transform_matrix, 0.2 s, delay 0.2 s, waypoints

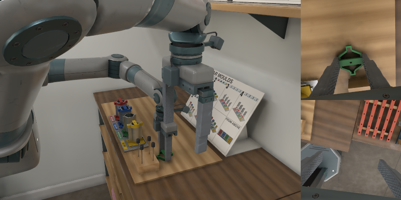R 455 -362 341, 0 0 -100, 0 -100 0, 128. L 579 -40 26, 0 0 -100, -8 -100 0, 50. Base. Camera 187 -776 638, 38 83 -41, 91 -42 -2
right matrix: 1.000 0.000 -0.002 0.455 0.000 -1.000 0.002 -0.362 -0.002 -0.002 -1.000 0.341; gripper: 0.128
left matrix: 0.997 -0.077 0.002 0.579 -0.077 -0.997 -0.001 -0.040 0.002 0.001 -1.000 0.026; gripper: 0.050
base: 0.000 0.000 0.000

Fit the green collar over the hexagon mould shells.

right matrix: 1.000 0.000 0.000 0.454 0.000 -1.000 0.001 -0.362 0.000 -0.001 -1.000 0.342
left matrix: 0.997 -0.078 -0.003 0.578 -0.078 -0.997 0.002 -0.037 -0.003 -0.001 -1.000 0.056; gripper: 0.041
